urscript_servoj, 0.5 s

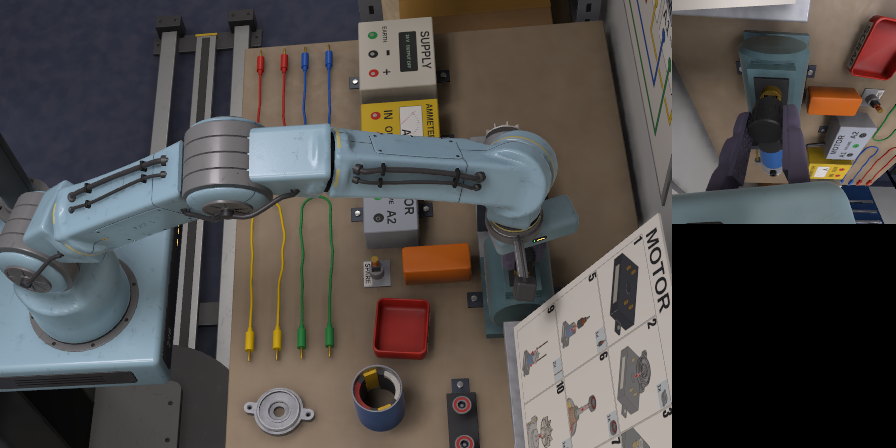R joints 16 46 21 64 -41 86 -127, 690 -68 167, 0 -1 -100, -96 -27 0, 27. Torso joints 506. Camera 606 -789 1434, -10 53 -84, 99 0 -11
servoj([0.2798, 0.8078, 0.3600, 1.1136, -0.7166, 1.4986, -2.2192])
rq_move(159)
set_torso([0.506])

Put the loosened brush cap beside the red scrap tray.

servoj([0.2724, 0.7940, 0.3538, 1.0684, -0.7319, 1.5701, -2.2585])
rq_move(201)
